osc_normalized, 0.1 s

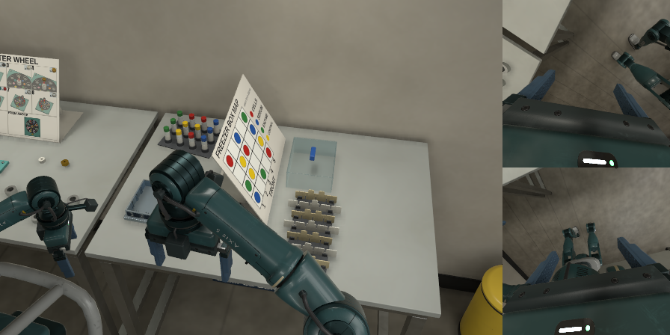R 328 -128 447, 0 0 -100, 0 -100 0, 110. L 458 277 172, -1 -1 -100, -88 -48 2, 110. Base. Camera -108 -376 1122, 70 22 -68, 28 -96 -2

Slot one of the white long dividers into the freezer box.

[0.000, 0.000, 0.000, 0.000, 0.000, 0.000, -1.00, 0.001, 0.016, -0.031, 0.010, 0.005, 0.049, -1.00, 0.000, 0.000, 0.000]
